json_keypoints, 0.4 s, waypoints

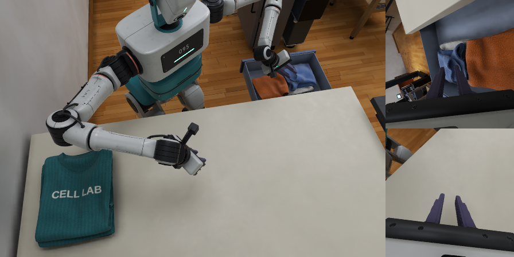R 463 -216 991, -1 42 -91, 100 1 0, 30. L 388 480 791, 38 62 -69, -37 -58 -73, 26. Base. Camera 715 -446 1871, -35 29 -89, 67 74 -2
{"right": {"points": [463.9, -266.4, 1099.7, 438.3, -216.1, 990.9, 488.4, -215.5, 990.9]}, "left": {"points": [341.6, 406.4, 873.4, 379.2, 467.0, 774.2, 396.2, 493.9, 807.9]}, "base": [0.0, 0.0, 0.000]}

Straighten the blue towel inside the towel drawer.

{"right": {"points": [464.0, -266.4, 1099.6, 438.3, -216.1, 990.8, 488.4, -215.6, 990.8]}, "left": {"points": [353.4, 441.7, 837.2, 393.8, 507.0, 742.1, 409.7, 532.4, 777.6]}}
